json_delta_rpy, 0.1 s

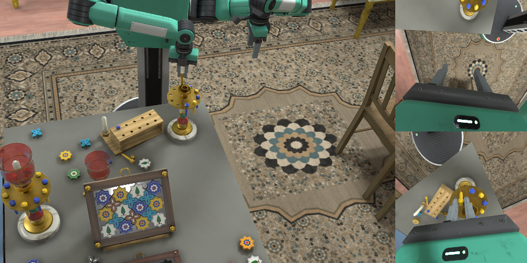R 428 145 1093, 0 0 -100, 12 99 0, 16. L 457 402 1260, 1 0 -100, -99 -14 -1, 65. Base. Camera 1793 104 2298, -66 6 -75, 1 100 7

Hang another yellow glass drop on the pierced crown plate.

{"right": {"position": {"x": -0.1, "y": 0.9, "z": -15.5}, "rotation": {"roll": 0.3, "pitch": -0.3, "yaw": 0.0}, "grip": 0.00}}
